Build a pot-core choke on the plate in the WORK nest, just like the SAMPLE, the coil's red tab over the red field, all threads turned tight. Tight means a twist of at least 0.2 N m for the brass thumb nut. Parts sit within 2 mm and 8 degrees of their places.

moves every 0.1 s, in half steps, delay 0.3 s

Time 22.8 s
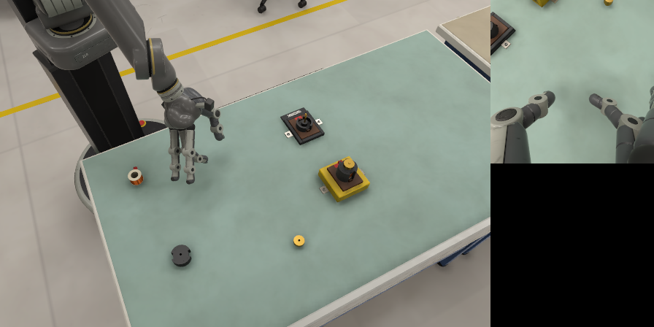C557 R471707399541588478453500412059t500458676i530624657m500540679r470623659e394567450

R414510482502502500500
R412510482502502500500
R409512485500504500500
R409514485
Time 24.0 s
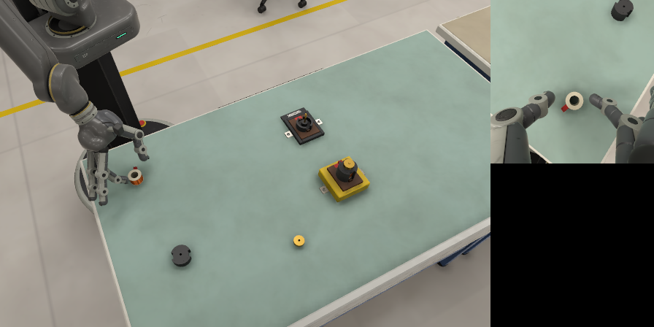C557 R420715389541588476449500414059t500458676i530624657m500540679r470623659e351571440

R500508498t500504500m500495499r500502498
R498516498t500503500i500499501m500494499
R498524498t500511498i500496504m500483496r500499501
R498528498t500502500i500501500m500496500r500502498
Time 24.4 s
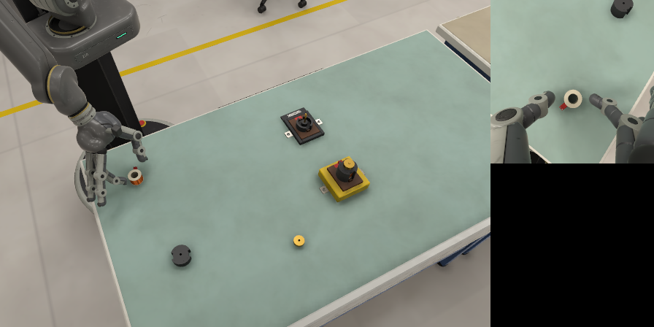C557 R419716389541588476449500414059t500458676i530624657m500540679r470623659e350572439

R500524500t500510498i500496503m500487497r500500499
R500516500t500498501i500502498m500507502r500504497
Rr500505496
Ri500505496m500510502r500503497
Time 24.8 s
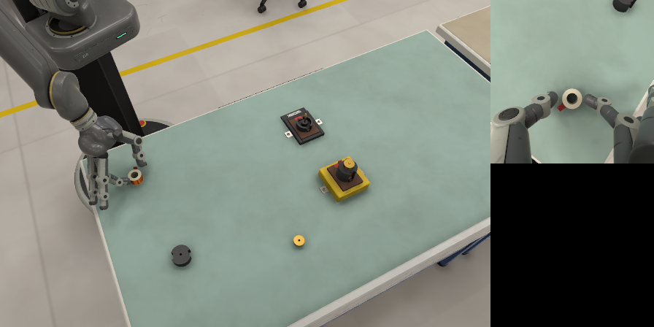C557 R419721389541588476449500414040t500465675i530623658m500528676r470621660e350575435

Ri500505496m500504501r500503497
hold
Rt500504500m500496500
R502500502t500512500i500501499m500487500
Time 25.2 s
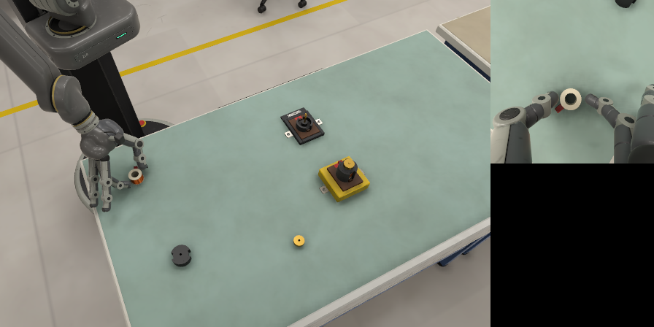C557 R419723388541588476449500414047t500464676i530622660m500534678r470623658e349576433

R503500503
R503500503t500502500m500496499
Rt500507497i500499501m500487495r500496504
Rt500516494i500496503m500473489r500493506
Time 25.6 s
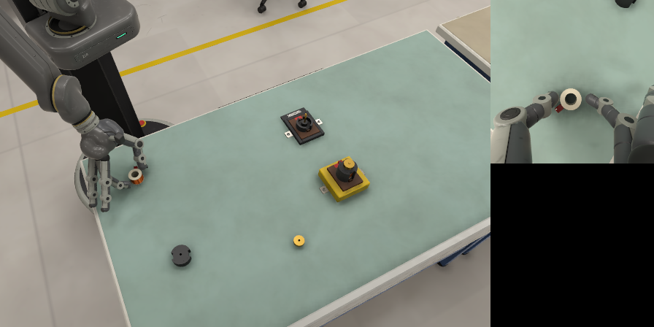C557 R419723389540588476449500414036t500469676i530623659m500528678r470625657e350576433

Rt500522491i500492506m500467485r500493506
Ri500492507r500492506
Rt500523491i500492506m500466485r500492506
R502496500t500523492i500492505r500492506
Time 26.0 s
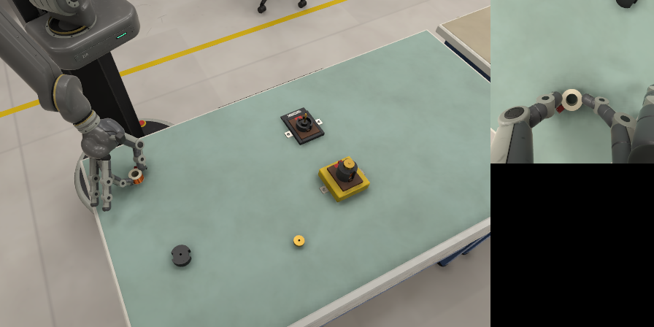C557 R419723389540588476449500414031t500471675i530621660m500525677r470622660e350576433

R516482500i500492505r500492505
R537468500i500492505r500492505
R564464504498498500500i500492505r500492505
R588468509500496500500i500492504r500492505
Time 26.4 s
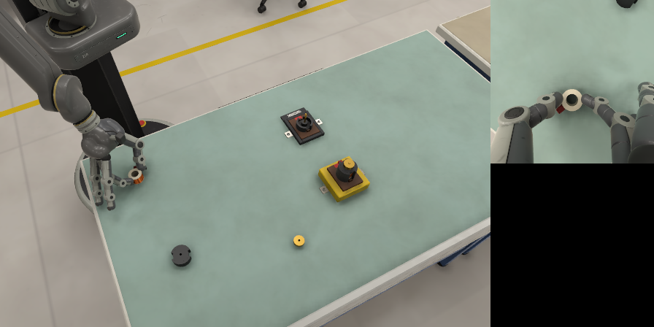C557 R419723389540588476449500414030t500472675i530611668m500525677r470612667e350576433

R599476511500494500500
R601482513500494500500i500496502r500497501
R602484517500494500500i500496502r500499500
R600484517498494500500
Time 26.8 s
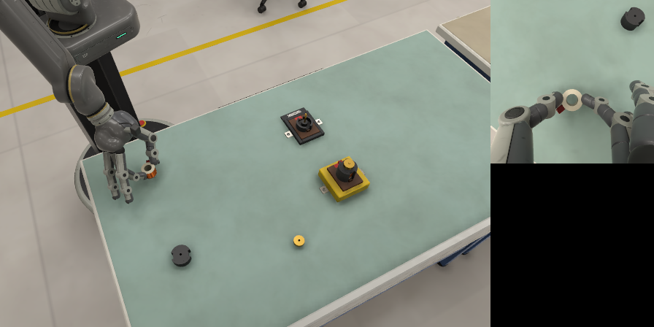C557 R433716390541588477450500413029t500472675i530601674m500525677r470603673e362571437

R598486519498494500500i500497501r500497501
R595486522500494500500
R595486524500492500500r500496502
R596486528500492500500
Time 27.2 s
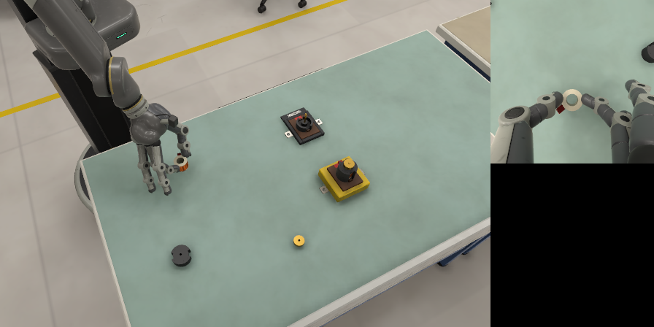C557 R455712393542588479454500411029t500472675i530596676m500525677r470599674e380570440

R597488532500492502500
R596486534498492500500
R594486539498492500500
R593486541500494500500
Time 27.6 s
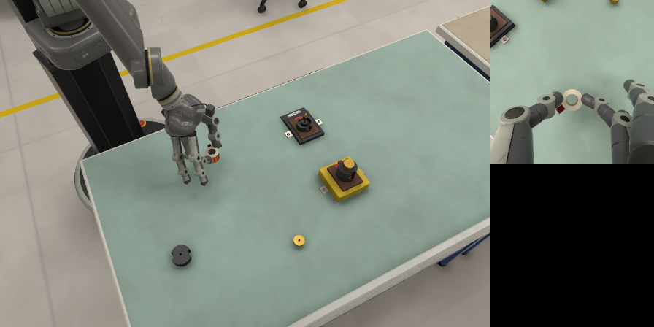C557 R476710399543588481459500409029t500472675i530594676m500525677r470596676e397570446

R593486543500494500500
R590486546500492500500
R588486548500492500500
R589488550498494500500e548518532
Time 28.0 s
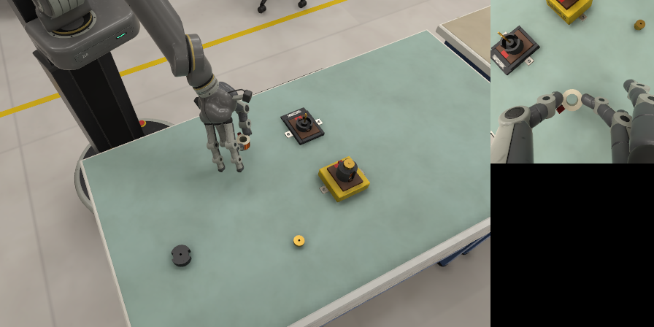C557 R498707407543589484464500407029t500472675i530594676m500525677r470595677e412573455

R589488552498494500500e546520533
R587490553500494498500e547524537
R585494553500496498500e547528539
R581500552500496500500
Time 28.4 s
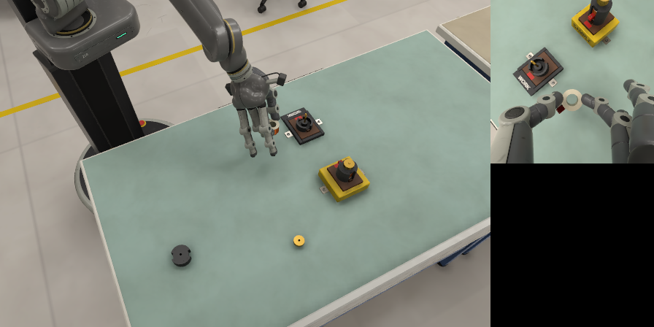C557 R518704418543589486470500405029t500472675i530594676m500525677r470595677e423576462

R557522537500496500500
R527546519
R507548505500498498500
R500538500
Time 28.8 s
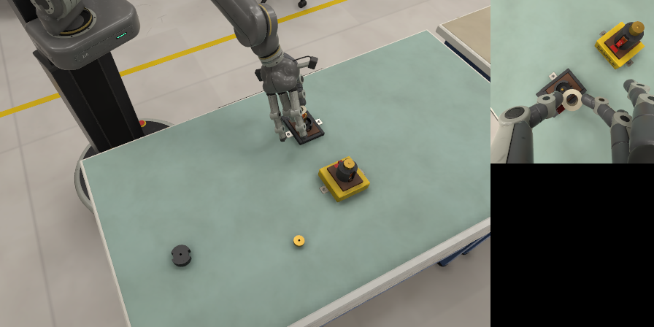C557 R537703429543589488473500404029t500472675i530594676m500525677r470595677e434583470

R498522500
R498508500
hold
hold
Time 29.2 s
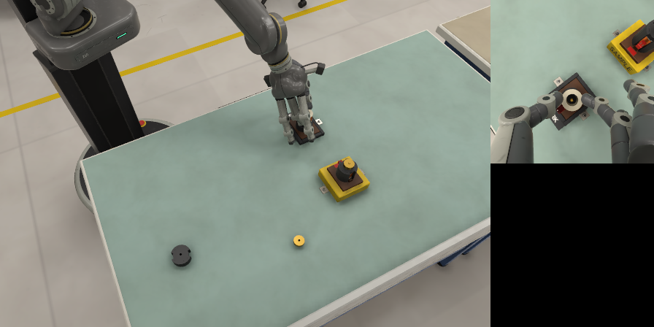C557 R541712432544589489475500403029t500472675i530594676m500525677r470595677e439588470

hold
R500500500
R500502500
R500504500
R500508500
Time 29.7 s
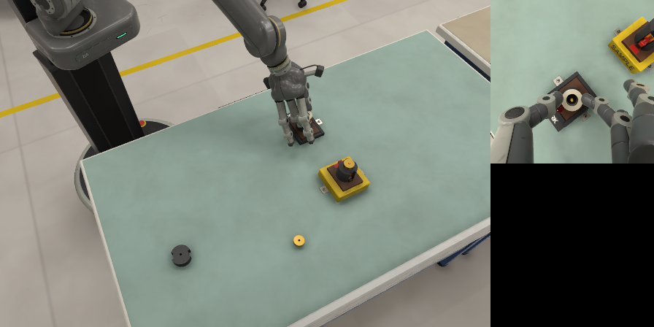C557 R541713432544589489475500403029t500472675i530594676m500525677r470595677e440589469

R500508500
R498508500
R498508500
R500510500
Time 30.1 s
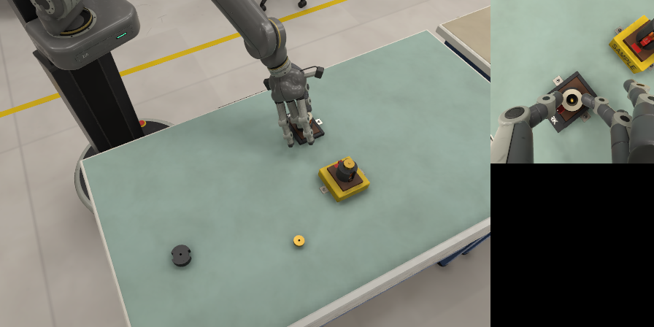C557 R541715432544589489475500403029t500472675i530594676m500525677r470595677e440590469

R500510500
R500510500
R498510500
R498514500
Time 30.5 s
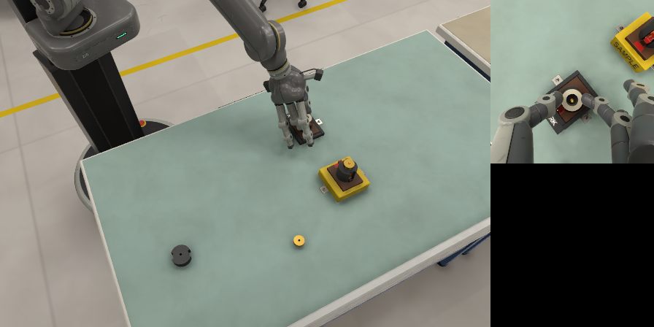C557 R541717432544589488475500403029t500472675i530594676m500525677r470595677e441591468

R500500500
hold
R500500500
hold
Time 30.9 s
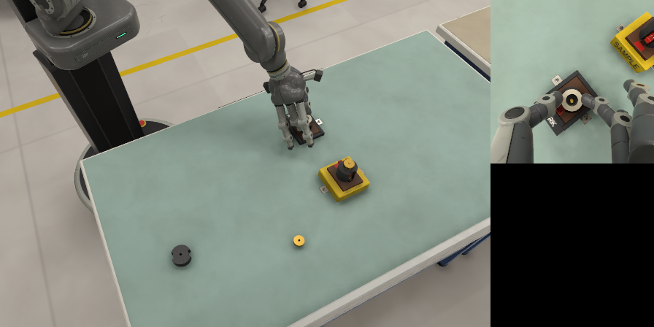C557 R541717432544589488475499403029t500472675i530594676m500525677r470595677e441591468

hold
hold
Rt500512496m500482494
Rt500499500m500499500
Rt500498500m500501500
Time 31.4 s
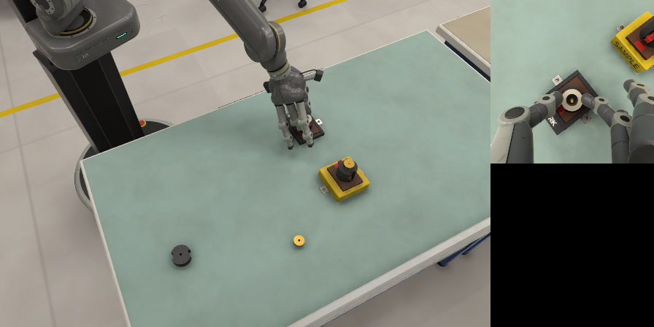C557 R541717432544589488475500403030t500472675i530594676m500525677r470595677e441591468

Rt500498500m500502500
Rt500497500m500504500
Rt500496500i500509496m500505500r500508496
Rt500495500i500519490m500505500r500517491
Rt500497500i500523486r500518489
Ri500519487r500515490
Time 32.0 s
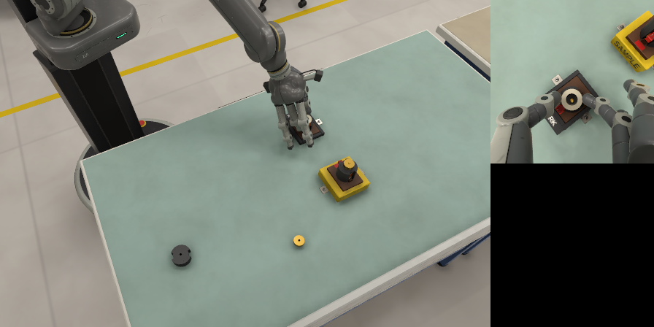C557 R541717432544589488475500403036t500469675i530594676m500528678r470595677e441591468

Ri500511491r500512491
Ri500507494r500511491
Ri500503497
Ri500503497r500505496
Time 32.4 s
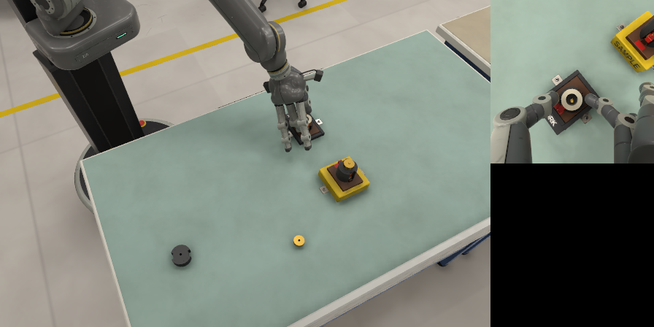C557 R541717432544589488475500403044t500465675i530617664m500533678r470613666e441591468

Ri500505496
Ri500503497
hold
Ri500505496
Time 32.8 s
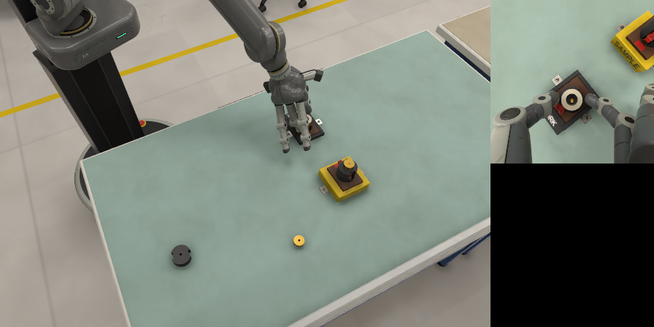C557 R541717432544589488475500403045t500465675i530620662m500533678r470624657e441591468

R498486498t500491500i500505496m500509500
R492460493500498500500t500487500m500513500
R478444474500494500500i500503497
R457446446500492500500
R439464425502490500500
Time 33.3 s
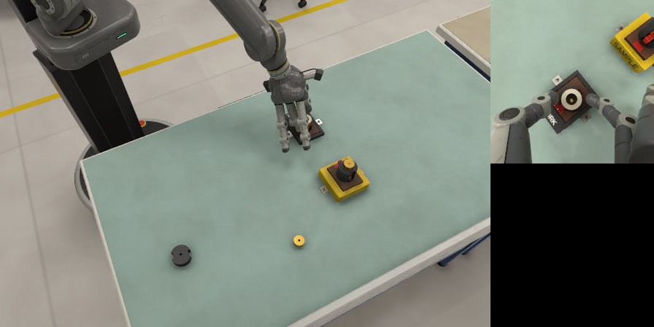C557 R540715432544589489475500403052t500462675i530623659m500537678r470625657e441590468

R431480417502486500500
R428494415500484502500
R430502415500484502500
R431508417502482500500
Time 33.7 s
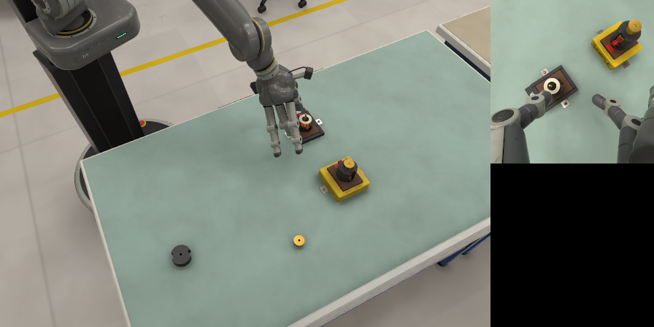C557 R530705419545589491482500402069t500453675i530624657m500545678r470625657e431583461

R430508415502482500500
R430506415502482500500
R431506417502480500500
R430508415502480500500
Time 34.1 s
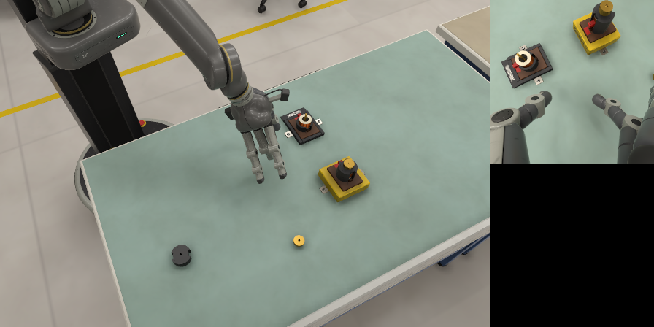C557 R515706401545589497495499400070t500452675i530624657m500545678r470625657e418582444

R430508413500480500500
R430506415500482500500
R431506417500482500500
R430506415500482500500
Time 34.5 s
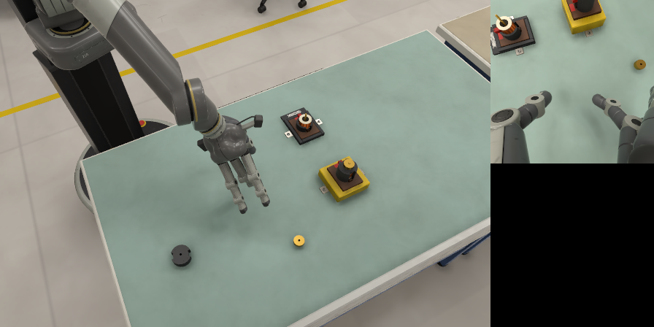C557 R499707382545589504510500401070t500452675i530624657m500545678r470625657e406587430

R430508415502482500500
R431508417502482500500
R431508417500484500500
R433510417500486500500
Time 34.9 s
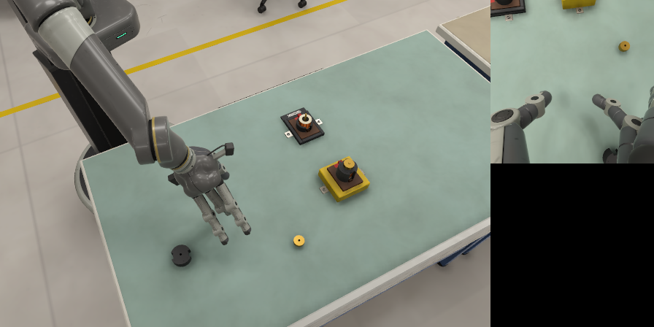C557 R484709364544589511524500403070t500452675i530624657m500545678r470625657e397594419

R433512417500486502500
R436516422500488502500
R445520434500492500500
R459524452500494500500
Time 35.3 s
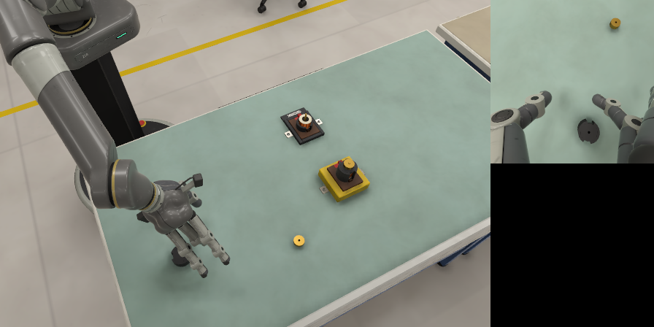C557 R468711346543589517536500407070t500452675i530624657m500545678r470625657e391605410

R477528470498496500500
R488524484
hold
hold
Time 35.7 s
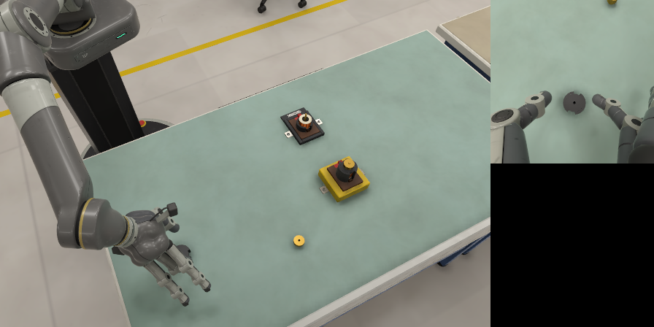C557 R457715333541589520542501409070t500452675i530624657m500545678r470625657e388619403

hold
hold
R500508498t500502500m500497500
R497518497t500509500i500496504m500487499r500497502
